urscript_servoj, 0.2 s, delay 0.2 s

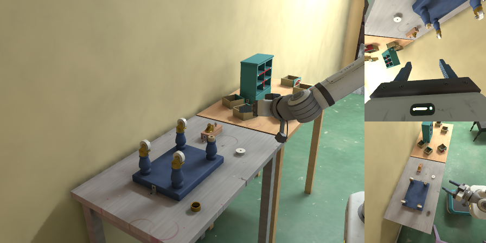R joints -24 -10 135 -87 54 -47, 496 -4 286, 75 -55 -37, 65 72 24, 73. Torso joints 378. Camera 255 981 710, 41 -81 -42, -90 -44 -4
servoj([-0.4150, -0.1704, 2.3488, -1.5182, 0.9388, -0.8266])
rq_move(85)
set_torso([0.378])

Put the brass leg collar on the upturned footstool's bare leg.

servoj([-0.4666, -0.0551, 2.2043, -1.2790, 0.9916, -0.7008])
rq_move(135)
